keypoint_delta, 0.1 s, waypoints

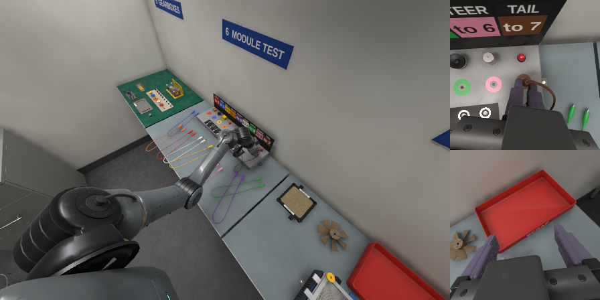R 501 573 -218, 72 67 20, 27 0 -96, 94. L 175 710 494, 45 87 20, 42 0 -91, 11. Base. Head 50 55. Camera 798, 0 82 58, 100 0 0

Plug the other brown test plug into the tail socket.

R501499500496502500499502501 L500507501496500509504500491 B500500500 E497500
